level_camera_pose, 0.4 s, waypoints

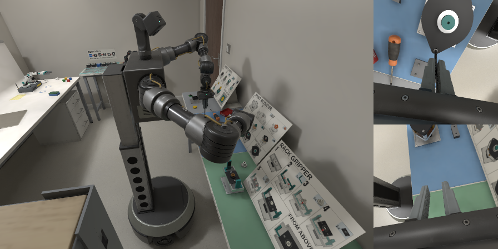R 192 616 833, -10 71 70, 99 0 14, 22. L 109 663 1237, 0 100 -1, -96 0 -29, 4. Base. Camera 818, -2 55 84, 100 4 0
R548654458490571570599500514022 L527666559500600499404500471004 B500500500

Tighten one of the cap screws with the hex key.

L527666560499600500411500546000
